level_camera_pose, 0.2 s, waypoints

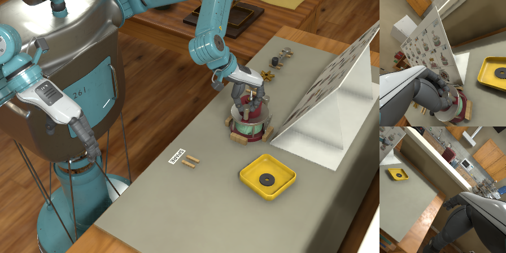R -248 629 640, 0 100 0, 83 0 -55, 96, tips 15 -12 123, 21 106 124, 4 106 125. L 128 809 942, 0 100 0, -96 0 -26, 13, tips 15 -31 124, 24 -58 125, 6 -60 125. Base. Camera 944, -2 68 73, 100 3 0
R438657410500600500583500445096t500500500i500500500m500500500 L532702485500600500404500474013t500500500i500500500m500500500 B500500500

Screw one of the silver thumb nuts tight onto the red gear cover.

L532703485500600500402500520000t502481494i497513495m500506497
